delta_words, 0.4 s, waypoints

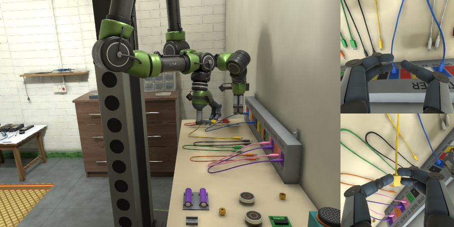R 151 323 986, 38 90 19, 68 -41 61, 8, tips 0 -15 128, 12 8 130, -12 12 130. L 285 328 1112, 0 100 -6, 29 6 96, 13, tips 0 15 129, 12 -15 131, -12 -15 131. Base. Camera 1225, -1 27 96, 100 5 0

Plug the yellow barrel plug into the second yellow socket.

R left 10 down 9 near 13 tipaway 1 cw 4 close 8t500505498i500496498m500495498 L left 19 down 34 near 51 tipaway 2 open 1t500500500i500500500m500501500 B500500500
